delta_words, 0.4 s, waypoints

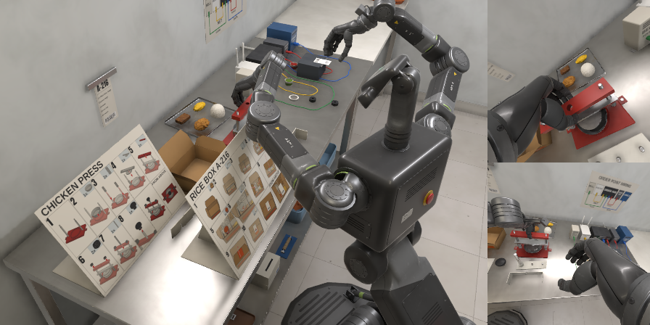R 319 687 1404, -28 93 -25, -66 0 75, 46, tips 15 16 124, 21 77 125, 4 77 126, -13 78 122, -27 80 109. L 13 874 1390, -1 100 2, 89 2 -46, 32, tips 16 -21 125, 21 -68 126, 4 -68 126, -12 -68 122, -28 -64 109. Base. Camera 1031, 0 64 77, 100 0 0

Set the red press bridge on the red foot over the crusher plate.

R right 0t500500500m500499500r500500500l500500500 L down 1 open 15t500508499i500490499m500490499r500489500l500486500 B500500500
